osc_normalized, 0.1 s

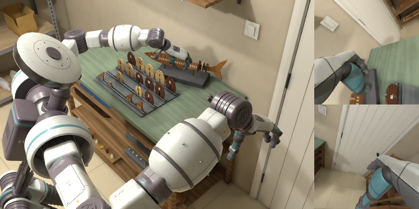R 616 -560 517, 0 0 -100, 100 0 0, 119, tips 21 -14 152, 30 130 154, 6 130 155. L 839 352 181, 19 22 -96, -87 49 -6, 31, tips 21 -32 153, 30 -83 154, 5 -83 154. Base. Camera 58 -1144 1360, 29 70 -65, 91 -41 -3

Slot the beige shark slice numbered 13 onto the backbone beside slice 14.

[0.000, 0.000, 0.000, 0.000, 0.000, 0.000, -1.00, 0.000, 0.000, 0.000, 0.000, 0.000, 0.000, 0.000, 0.000, 0.000, -0.109, -0.004, -0.013, 0.005, -0.006, 0.105, 0.48, 0.000, 0.000, 0.000, 0.000, 0.000, 0.000, 0.000, 0.000, 0.000, 0.000, 0.000, 0.000]
